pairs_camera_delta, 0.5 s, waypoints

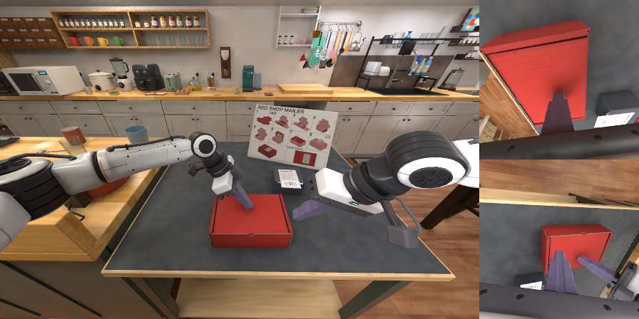R 151 141 410, -35 54 76, -93 -33 -19, 0. L 28 149 531, 47 73 50, 2 -58 82, 0. Base. Head 0 34. Camera 518, 0 -83 -56

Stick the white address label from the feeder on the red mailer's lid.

R: position x=+25 y=-11 z=+46 rotation rx=+21.8 ry=-1.2 rz=-22.2 grip=+36 | L: position x=-54 y=-61 z=-11 rotation rx=-0.6 ry=-3.1 rz=+0.4 grip=+1 | base forward=+0 left=+0 turn_left=+0.0
